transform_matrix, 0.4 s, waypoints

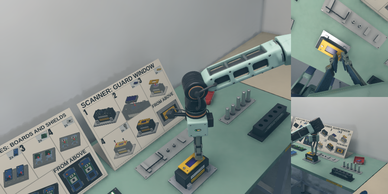R 477 39 98, 1 0 -100, 77 -64 1, 16. Camera 27 461 793, 71 -41 -57, -59 -79 -16
matrix: 0.640 0.769 0.008 0.477 0.769 -0.640 -0.004 0.039 0.002 0.009 -1.000 0.098; gripper: 0.016

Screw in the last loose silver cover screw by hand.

matrix: -0.251 0.968 0.011 0.477 0.968 0.251 -0.007 0.038 -0.010 0.009 -1.000 0.096
